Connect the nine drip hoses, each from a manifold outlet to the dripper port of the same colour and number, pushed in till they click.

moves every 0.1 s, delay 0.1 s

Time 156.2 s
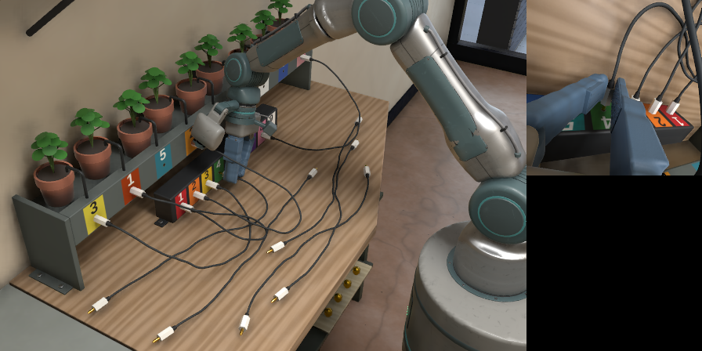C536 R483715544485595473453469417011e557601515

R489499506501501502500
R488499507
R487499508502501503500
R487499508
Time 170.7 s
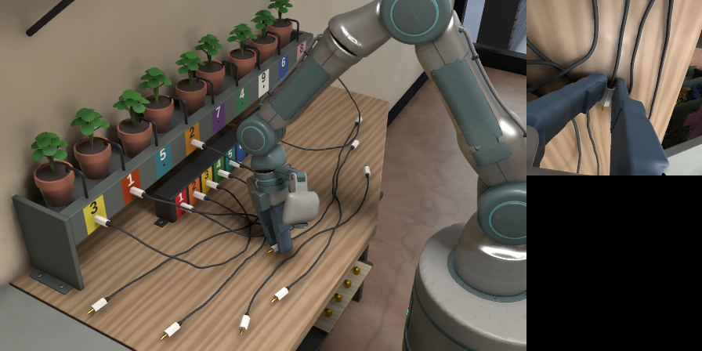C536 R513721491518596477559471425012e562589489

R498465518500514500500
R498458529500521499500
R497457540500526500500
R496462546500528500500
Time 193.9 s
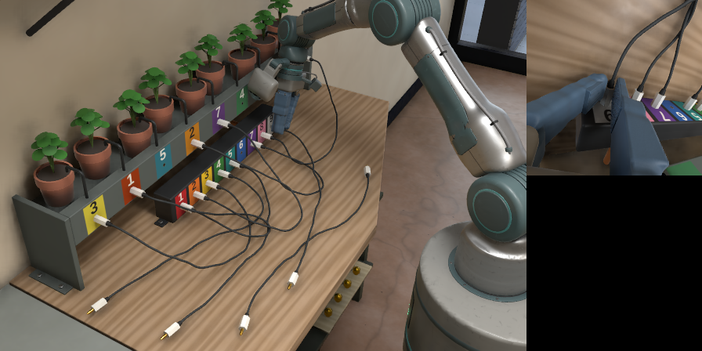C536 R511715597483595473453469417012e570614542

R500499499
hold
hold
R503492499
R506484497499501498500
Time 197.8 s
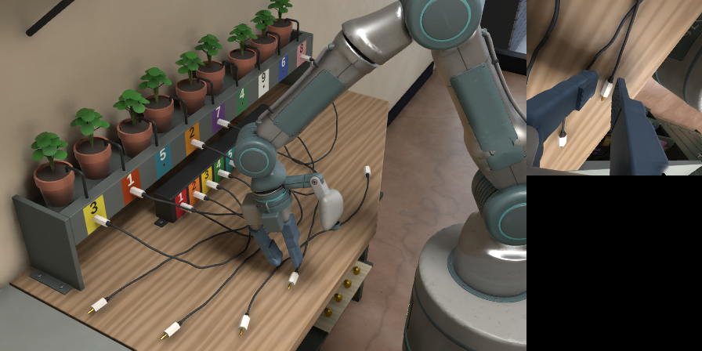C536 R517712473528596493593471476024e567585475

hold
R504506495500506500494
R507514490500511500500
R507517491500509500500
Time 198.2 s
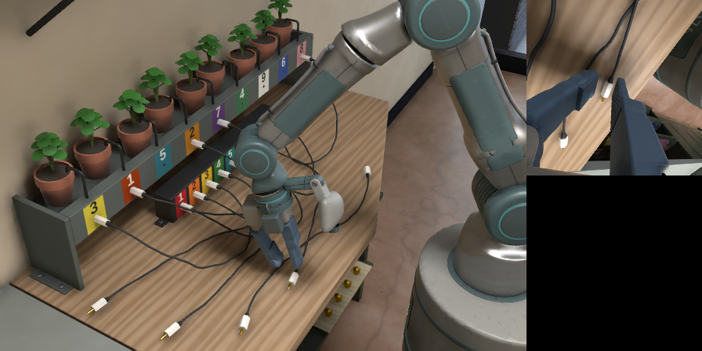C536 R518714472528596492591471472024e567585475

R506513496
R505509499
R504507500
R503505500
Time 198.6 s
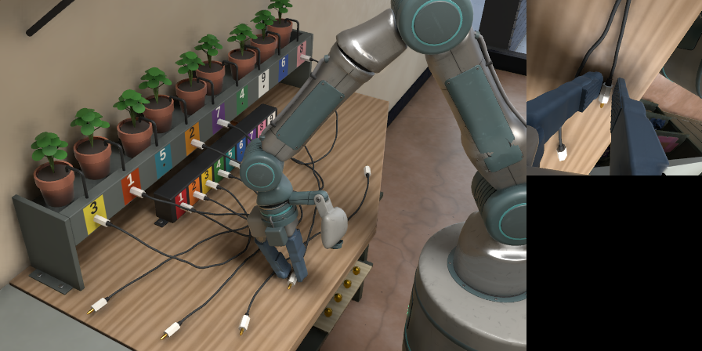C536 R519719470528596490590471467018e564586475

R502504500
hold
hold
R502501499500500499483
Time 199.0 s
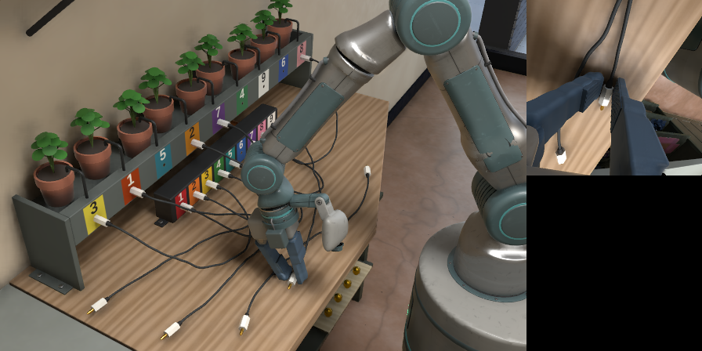C536 R519721470527596490590471467017e563587475

hold
hold
R502501500
hold
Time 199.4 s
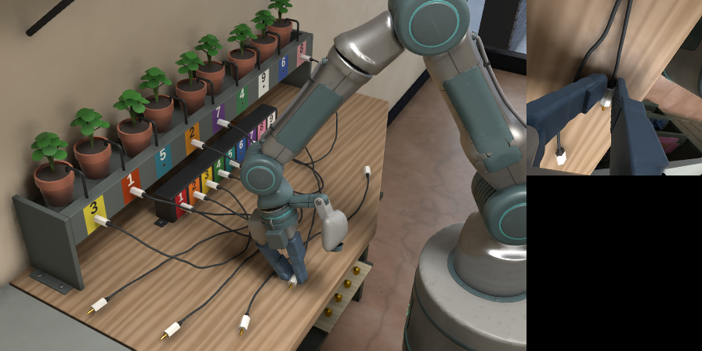C536 R520721470528596490590471467012e563587475

hold
R501491504500503500500
R499480510500507500500
R500469525500515501500
R504466539500522500500
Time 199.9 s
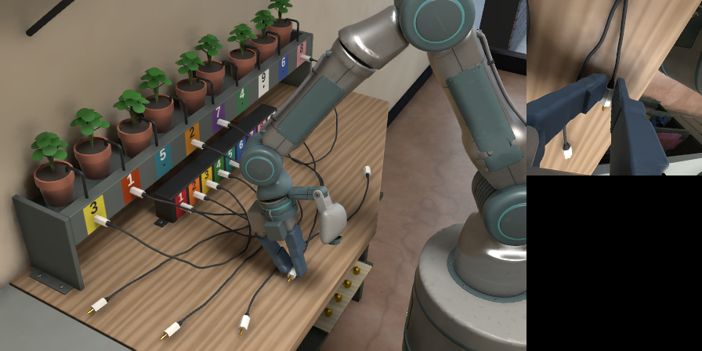C536 R519716473527596488587470461012e565586476

R507468552500526500500
R508472557501526500500
R508477560501525500500
R509479561501524499500
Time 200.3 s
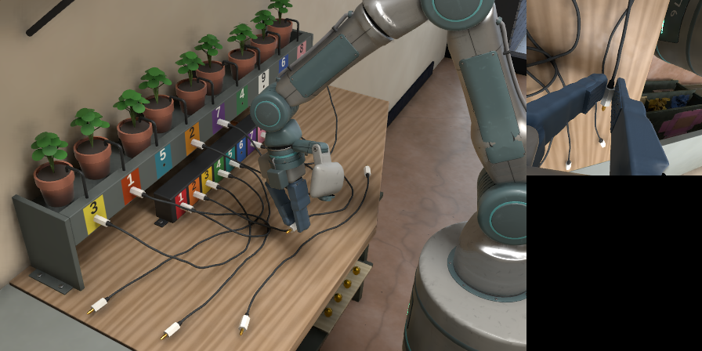C536 R521704493521596479569471433012e576581485

R508482563501523499500
R507483563501523499500
R505485564501523499500
R504486564501522499500
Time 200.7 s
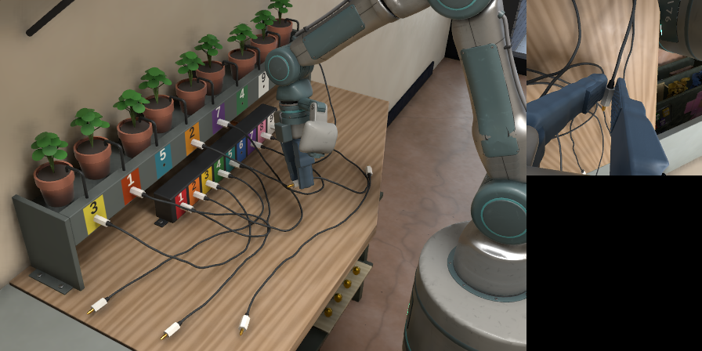C536 R524697518513595473543470415012e581581494

R503487564501522500500
R502488564501522500500
R500488565501522500500
R498489565501522499500
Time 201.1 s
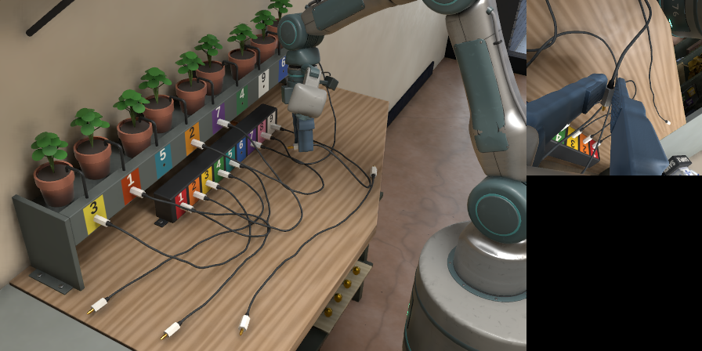C536 R525692544505595470514470406012e582583505

R496490565501522499500
R494491564501522500500
R491492564501522500500
R488494563501522500500
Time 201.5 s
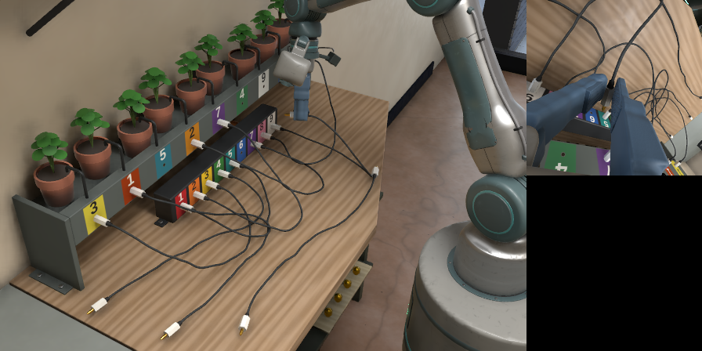C536 R523688571496595470485470406012e580590519

R484497561501523500500
R480500556501522500500
R479504542501517500500
R481506526501511500500
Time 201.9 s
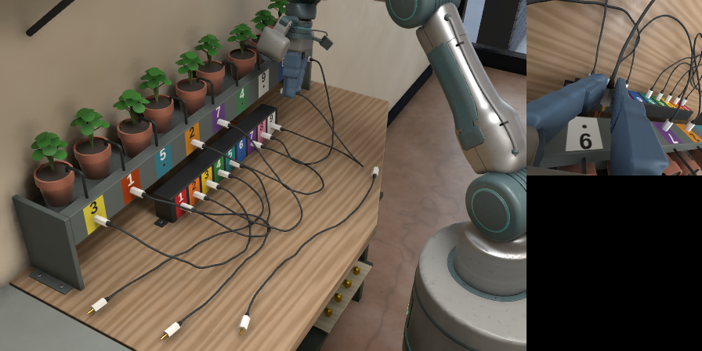C536 R517687595488595472456470415012e576602534

R488504511
hold
R499499499
hold
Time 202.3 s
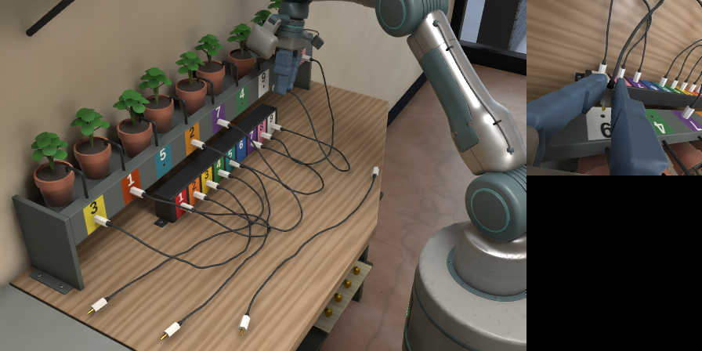C536 R513689600486596474451470418012e573609539

hold
hold
hold
R497499498501501500500
R494499499
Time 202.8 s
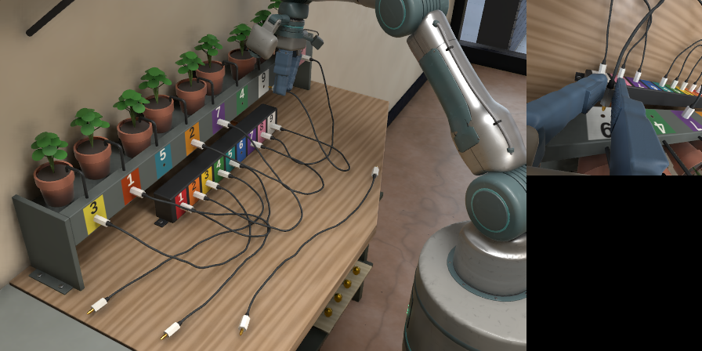C536 R512689600486596474451470418012e572609539

R492499501
R493499502
R493499503
R492498503
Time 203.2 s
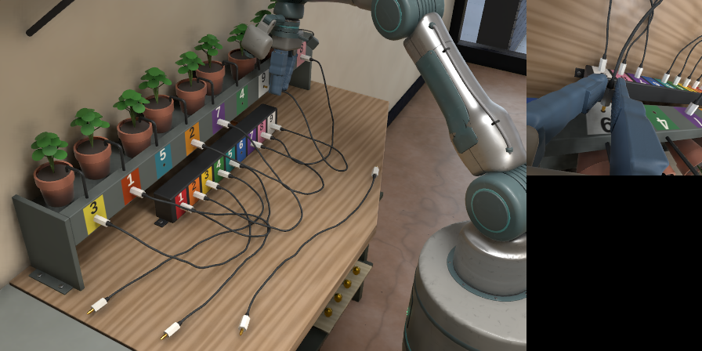C536 R509689601486596475450471418012e571610540

R492498504
R490498505501501501500
R489498506501501502500
R487499507502501503500
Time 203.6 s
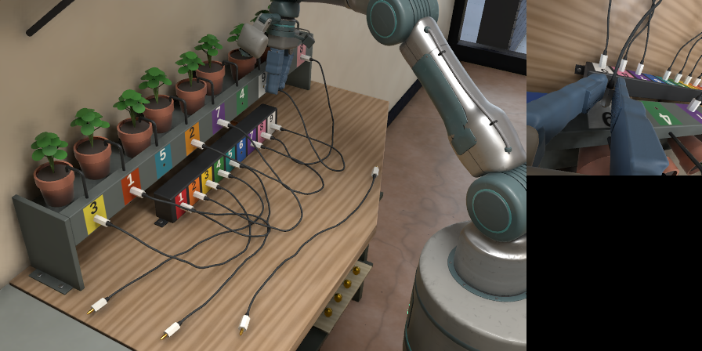C536 R507689602487596474450471419012e569614542

hold
R491498505
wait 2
R496498502501500501500
R500499499501500500510
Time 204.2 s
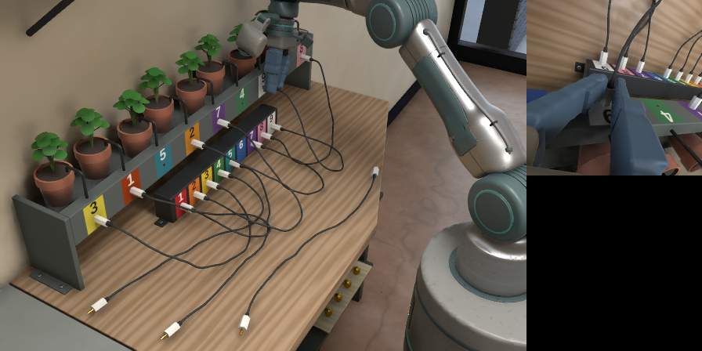C536 R506689603486595474450470419012e568616543

R500499499501500500508
R500499499
hold
hold
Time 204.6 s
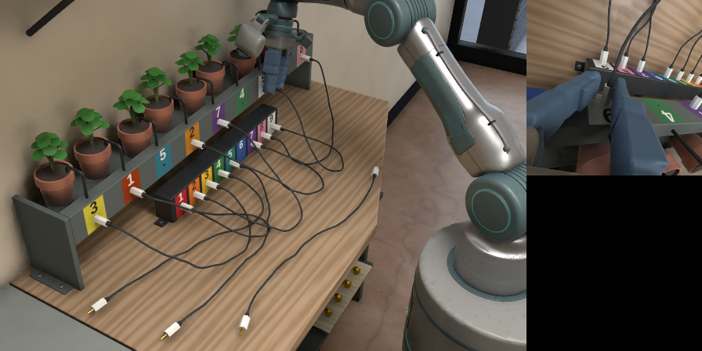C536 R506690603486596474450471418020e568615542

hold
R505490498
R508484496500501500500
R515481492500506500500
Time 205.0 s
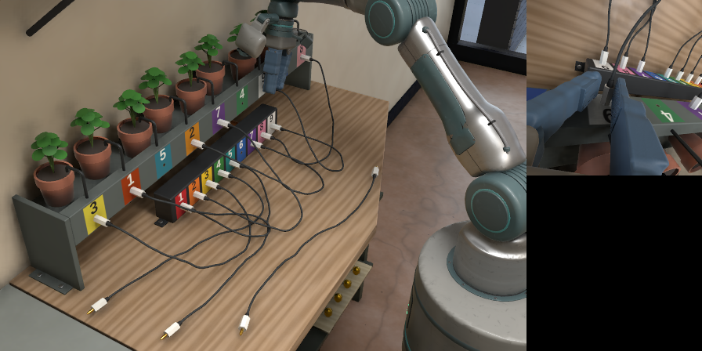C536 R506689603486596474450471418020e569614541

R522486487500511500500
R534494478500519500500
R543503470500524500504
R548510463500527500500
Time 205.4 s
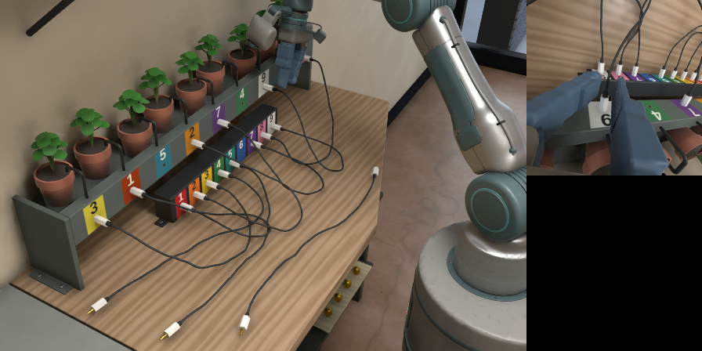C536 R513683600483596476442471424020e577602535

R548514462501527500500
R548517461500526499500
R548519461500525499500
R547520461500525499500
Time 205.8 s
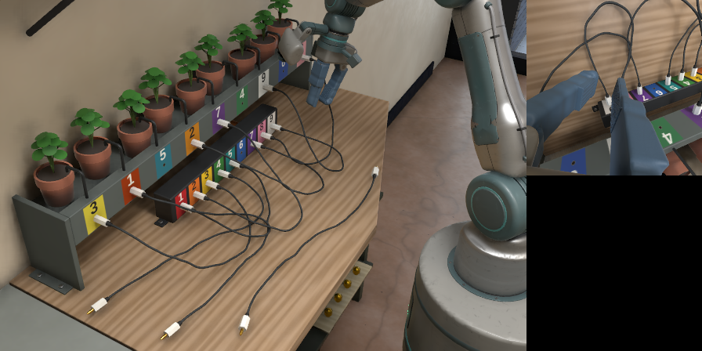C536 R534689584474596486416470454024e591586518

R546521461500525499500
R545522462500525499500
R545524463500526499500
R541526465500526499500
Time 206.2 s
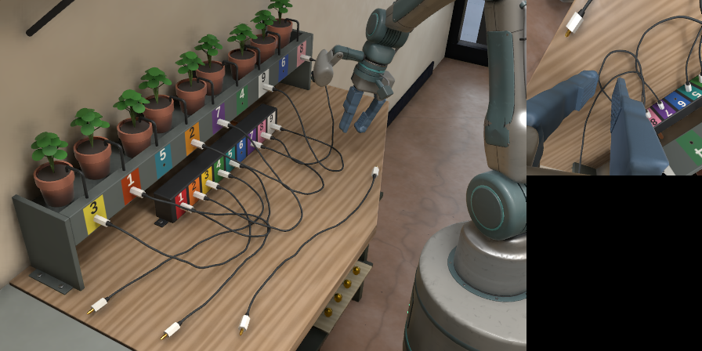C536 R553698569471595496406470486024e602578504

R535526469500525499500
R523524479500519499500
R512518489500513499500
R504511495500506499500
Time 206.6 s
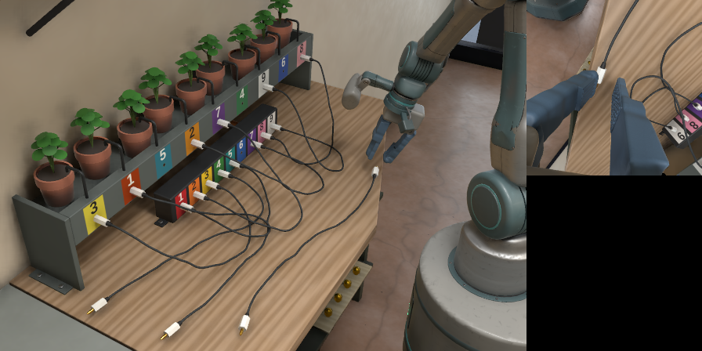C536 R567709558471595506406470518024e607575496

hold
hold
hold
R500498499500500500500
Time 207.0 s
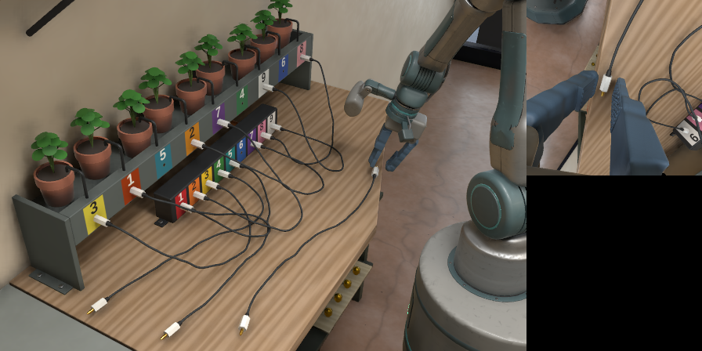C536 R568712557472596507407471524024e606576497

R500503499500501500494
R499511498
R498517497500501500500
R497516498
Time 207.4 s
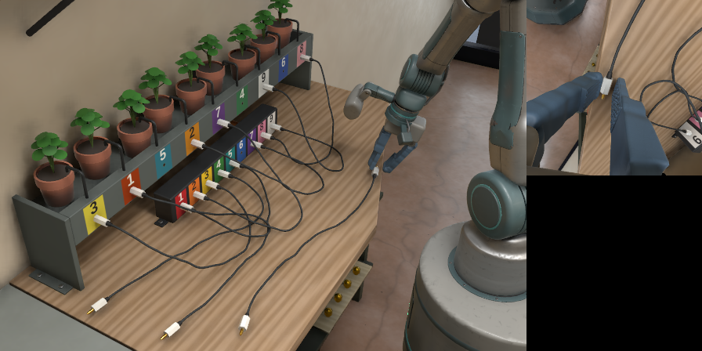C536 R567715556472596507407471524018e605576499

R497512500
R497508500
R498505500
R498504499
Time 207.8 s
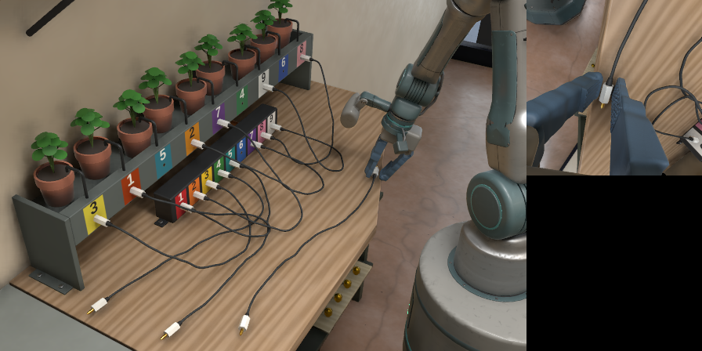C536 R566720557472596507408471525018e603578504

R499503499
R499501499500500500482
hold
R499501499
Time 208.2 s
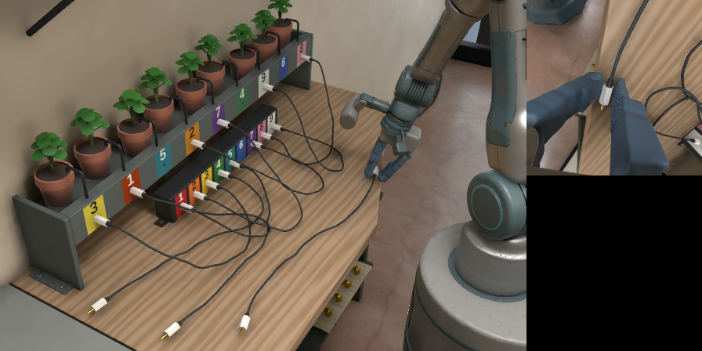C536 R566721557473596507407472525018e602578505

hold
hold
hold
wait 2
R500490498500498501500
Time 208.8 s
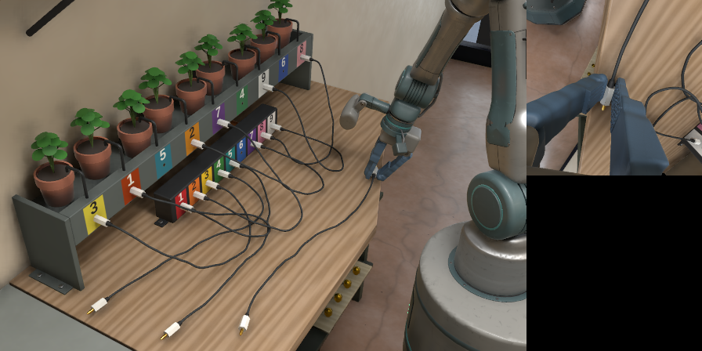C536 R566721557472596507408471525012e602579505

R499477498500495501500
R494460498500489501500
R486450498500483500500
R474446498500478500500
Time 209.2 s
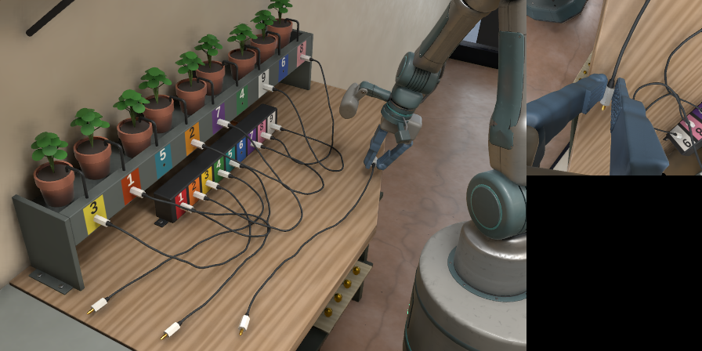C536 R564710556471596505406470515012e605576499

R464449499499476500500
R453457500499473501500
R447467501499471501500
R442481502499470502500
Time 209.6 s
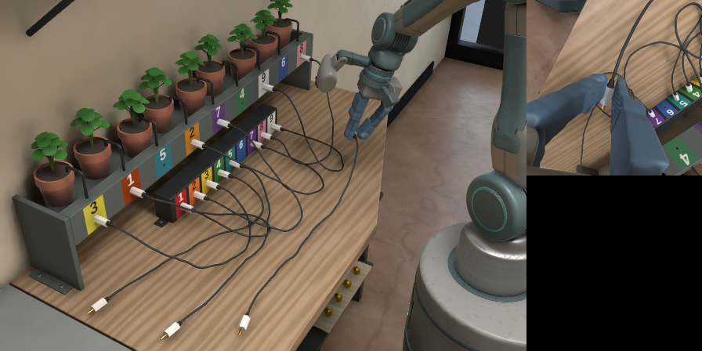C536 R549691556472596495406471482012e605575492

R440494503499470502500
R440508503499471501500
R441520503499472501500
R445530503499473501500
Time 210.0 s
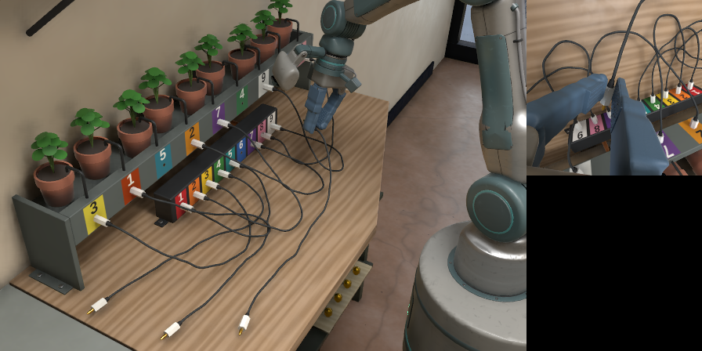C536 R525691558477596483420471447012e593579503

R449537505499475502500
R455541506499478502500
R461542507500481501500
R471535507500486501500
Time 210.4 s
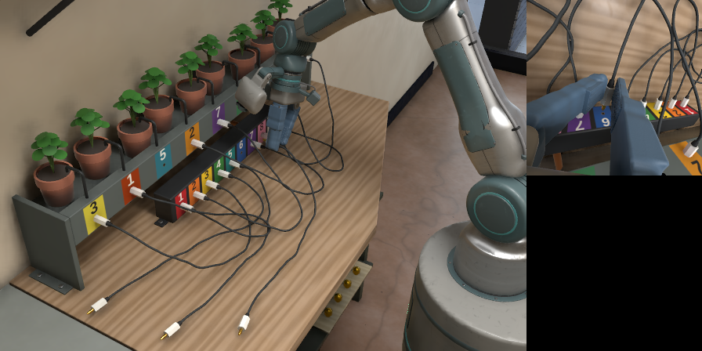C536 R506705560483595474443469424012e574592517

R480526506500491501500
R490513503
hold
R500499499
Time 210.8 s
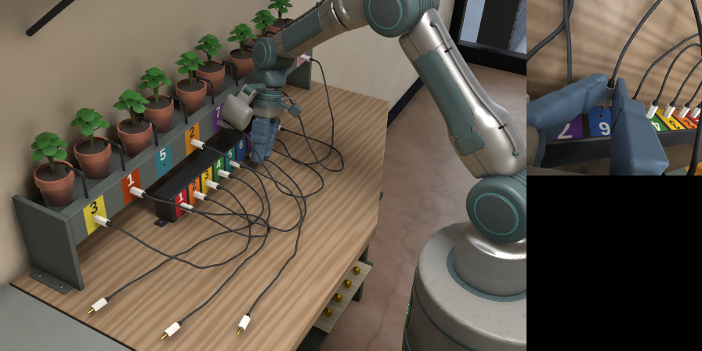C536 R498715563486595472452469418012e564602524

hold
hold
hold
hold
R500499498
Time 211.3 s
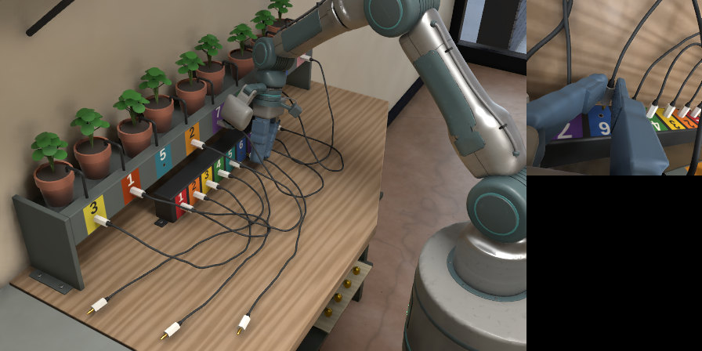C536 R498715562486595472451469418012e564602524

hold
hold
hold
R498499501501500501500
R495499504
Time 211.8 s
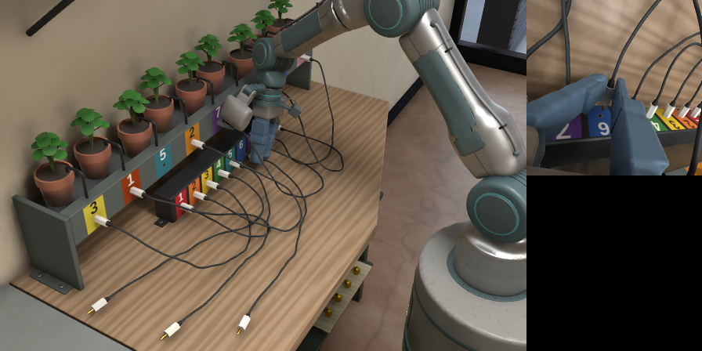C536 R498715562486595472451469418012e564602524

R494499504
R494499504
R493498504
R492498504
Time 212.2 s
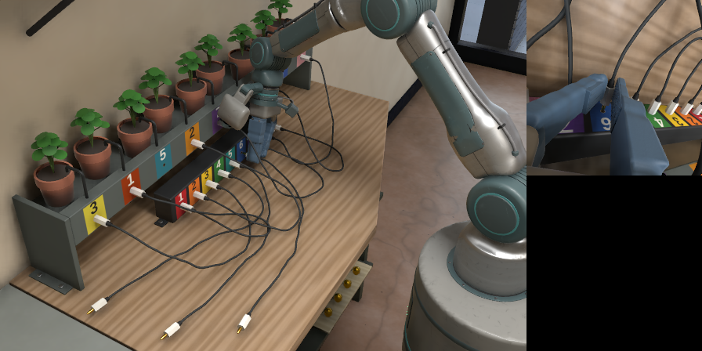C536 R496715564485595473452469418012e563603525

R491498504
R489498506501500502500
R488498507502500502500
R487498508502501502500
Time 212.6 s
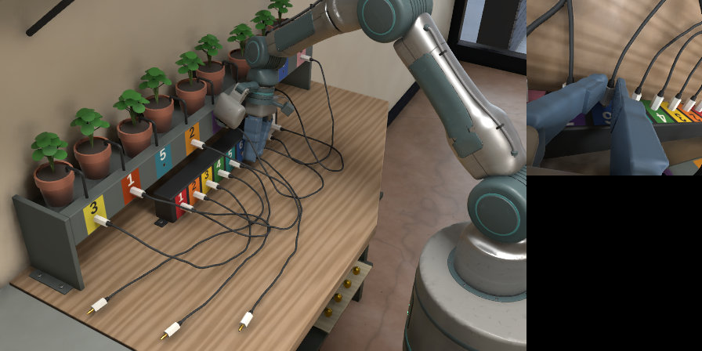C536 R494715565485595472452469418012e562605526

R487498508
hold
hold
R495498502500502498500
R500499499500502498510
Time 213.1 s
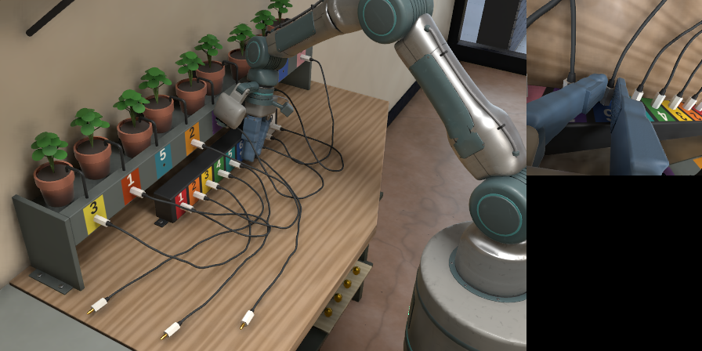C536 R493715566483595473454468417012e561606526

R500499499500502497508
hold
R500499499499501497500
hold
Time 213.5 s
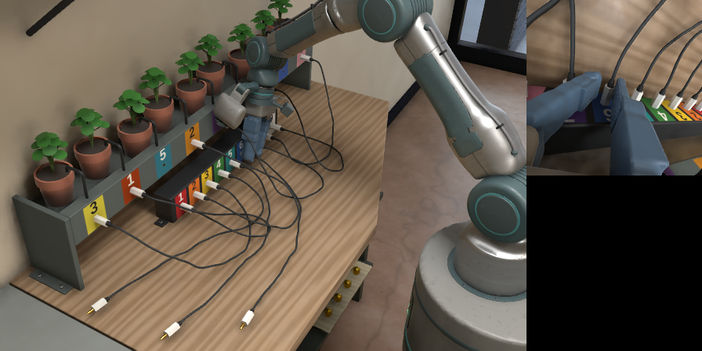C536 R493715566483595474454469417020e562605526

hold
R503491499
R507484497
R514476491500497498500
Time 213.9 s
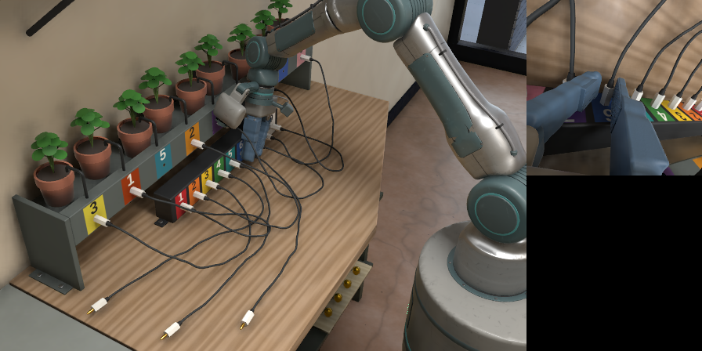C536 R493715566483595473454468417020e562605526

R521475483500492498500
R527475470500484499500
R531477457500478499504
R531479447500475500500
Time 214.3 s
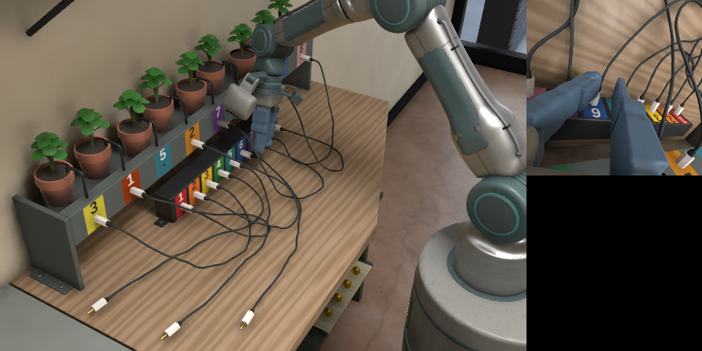C536 R500706560488595472462469413020e567597520

R528482442500474499500
R524486440500474499500
R521489438499474499500
R518490437499474500500
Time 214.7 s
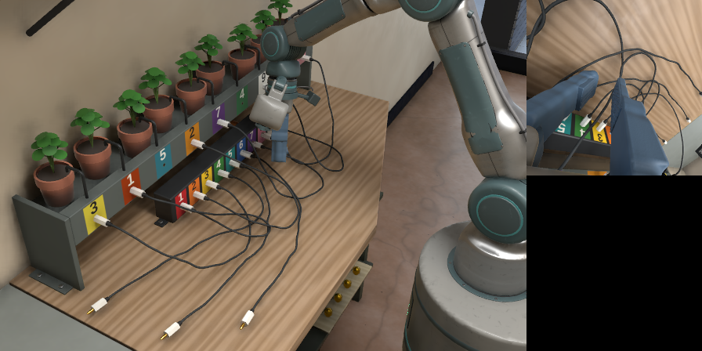C536 R511699538498596471495471405024e575587506

R515491436499473500500
R511493436500473500500
R507495435500473499500
R503497435499472499500
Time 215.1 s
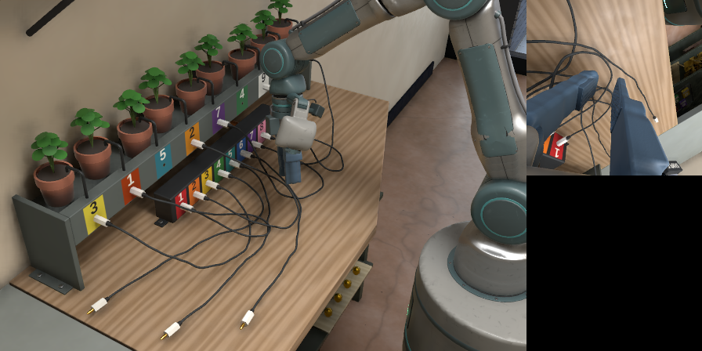C536 R517696513509596472529471409024e580581493

R499499435499472500500
R494501437499472500500
R489503438499472500500
R483506439499472500500
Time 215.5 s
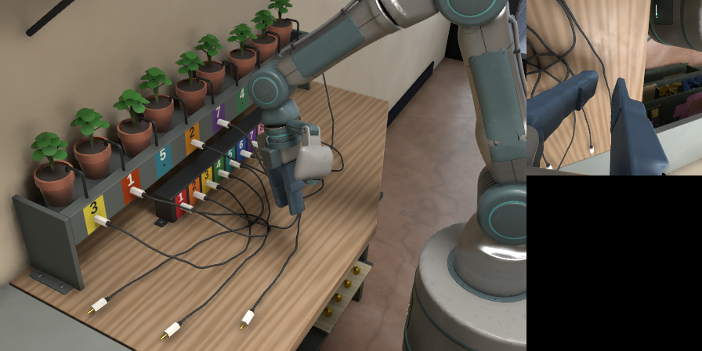C536 R517695488519596478561471426024e580579483

R478508441499473500500
R473511444499475500500
R469515448499479501500
R466521454499487501500
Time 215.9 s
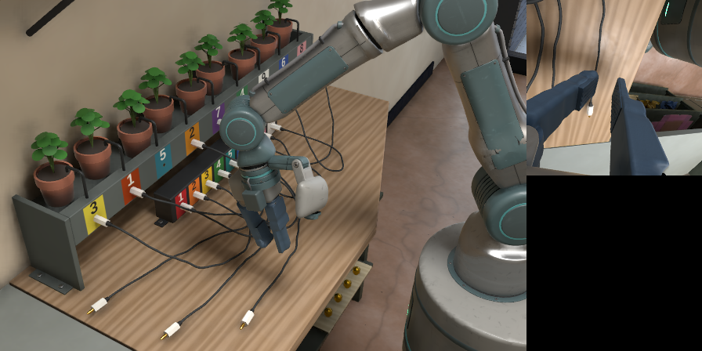C536 R509698465527596487584471454024e570583474

R468525462
R477527474
R488524485498500501500
R497514493
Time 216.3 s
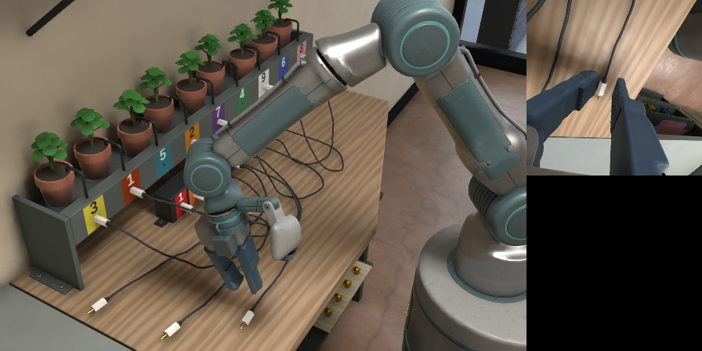C536 R497708449528596490589470464024e556592466

R500505498499500501500
hold
hold
hold
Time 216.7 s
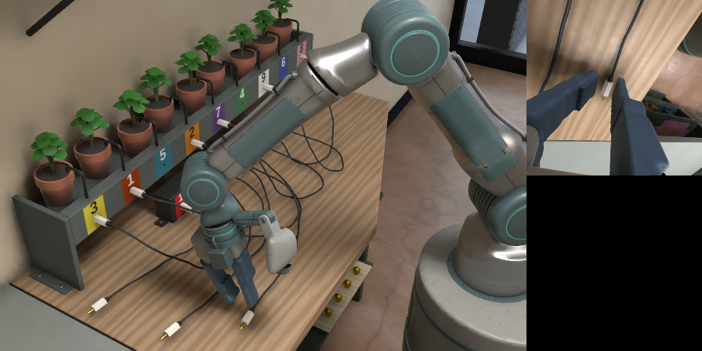C536 R496712448527596489589471465024e553594465

hold
R501499501
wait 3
R504506496500504500494
R506513492500506500500
R506516492500505500500
R505513495
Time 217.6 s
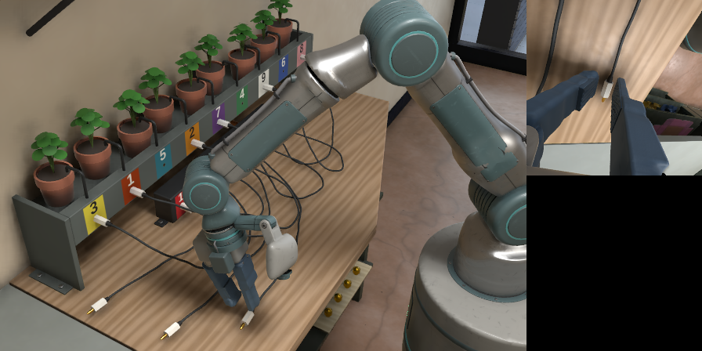C536 R497715446527596488587470461018e553594465

R504510498
R504508499
R503505500
R503503500
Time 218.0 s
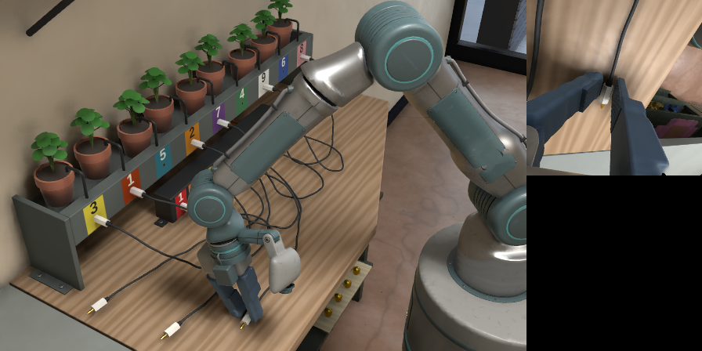C536 R498719445527596488586470459018e551596464

hold
hold
R502501500500500499482
hold
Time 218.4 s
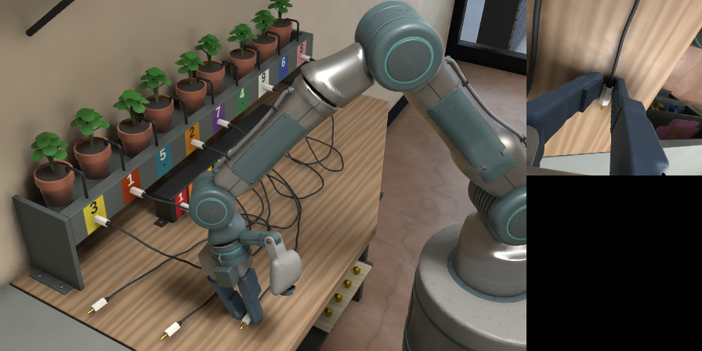C536 R498720445526596488587471459017e551596464

hold
R503501500
R503501500500500500500
hold
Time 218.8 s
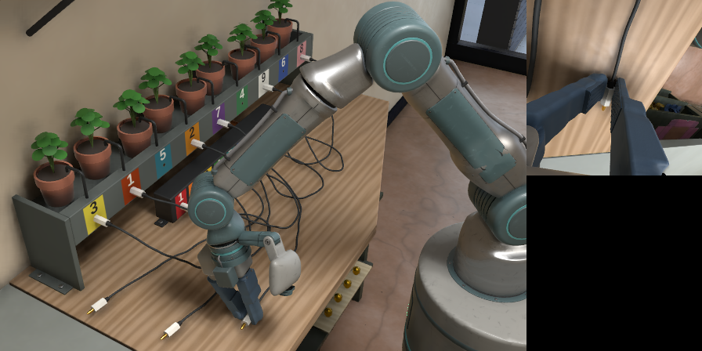C536 R498721445527596487586471459012e551596464

hold
R501491505500502500500
R500480512501505501500
R501468525502510503500
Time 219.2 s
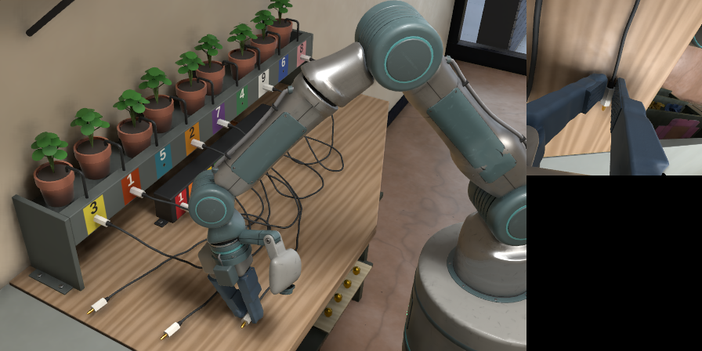C536 R498719446526596487586471458012e551596464

R504463538502514504500
R507463549503517504500
R509466554503517504500
R511471556504517503500
